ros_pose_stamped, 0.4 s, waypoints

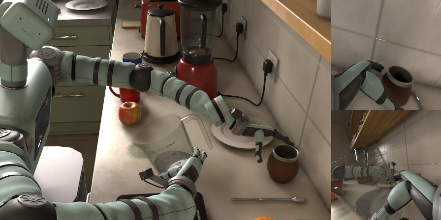R 480 -162 112, -24 84 -48, 84 43 33, 81, tips 12 -19 99, 17 91 102, 3 90 105. L 759 -87 61, 31 -81 -50, -93 -36 0, 81, tips 13 19 99, 17 -97 100, 3 -98 101. Camera 398 -844 684, 6 85 -52, 100 -7 0
right_pose: {position: {x: 0.4804, y: -0.1617, z: 0.1121}, orientation: {x: -0.377, y: -0.774, z: -0.380, w: 0.340}}
right_gripper: {position: 0.0806}
right_thumb: {thumb_x: 0.0123, thumb_y: -0.0187, thumb_z: 0.0992}
right_index: {index_x: 0.0172, index_y: 0.0914, index_z: 0.1023}
right_middle: {middle_x: 0.0031, middle_y: 0.0903, middle_z: 0.1049}
left_pose: {position: {x: 0.7586, y: -0.0873, z: 0.0605}, orientation: {x: 0.713, y: -0.491, z: 0.412, w: 0.284}}
left_gripper: {position: 0.0806}
left_thumb: {thumb_x: 0.0127, thumb_y: 0.0186, thumb_z: 0.0990}
left_index: {index_x: 0.0174, index_y: -0.0972, index_z: 0.0999}
left_middle: {middle_x: 0.0033, middle_y: -0.0977, middle_z: 0.1010}

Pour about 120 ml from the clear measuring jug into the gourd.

right_pose: {position: {x: 0.5293, y: -0.1786, z: 0.1122}, orientation: {x: -0.466, y: -0.712, z: -0.451, w: 0.269}}
right_thumb: {thumb_x: 0.0125, thumb_y: -0.0075, thumb_z: 0.1023}
right_index: {index_x: 0.0168, index_y: 0.0766, index_z: 0.1057}
right_middle: {middle_x: 0.0040, middle_y: 0.0778, middle_z: 0.1065}
left_pose: {position: {x: 0.7668, y: -0.1079, z: 0.0472}, orientation: {x: 0.714, y: -0.490, z: 0.413, w: 0.283}}
left_thumb: {thumb_x: 0.0127, thumb_y: 0.0182, thumb_z: 0.0994}
left_index: {index_x: 0.0174, index_y: -0.0970, index_z: 0.1001}
left_middle: {middle_x: 0.0033, middle_y: -0.0975, middle_z: 0.1014}
